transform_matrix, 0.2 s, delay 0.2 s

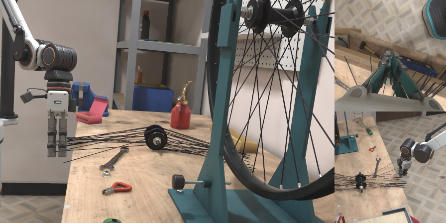R 563 -30 -5, 16 -11 -98, -71 67 -19, 5. Camera 1302 -673 275, -52 84 -15, 84 54 10
matrix: -0.682 -0.713 0.163 0.563 -0.731 0.674 -0.109 -0.030 -0.032 -0.193 -0.981 -0.005; gripper: 0.005

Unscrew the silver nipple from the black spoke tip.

matrix: -0.724 -0.532 0.439 0.562 -0.687 0.617 -0.384 -0.028 -0.067 -0.579 -0.812 -0.005; gripper: 0.015
